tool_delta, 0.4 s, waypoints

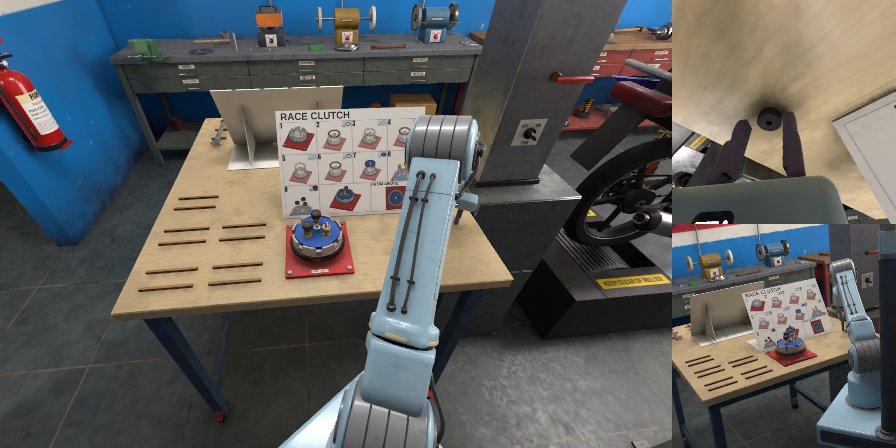R 303 590 689, 0 100 1, -92 0 38, 39. Head -40 42. Camera 610, 0 67 74, 100 0 0

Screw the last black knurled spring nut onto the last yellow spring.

R500500508500500500500 E501500
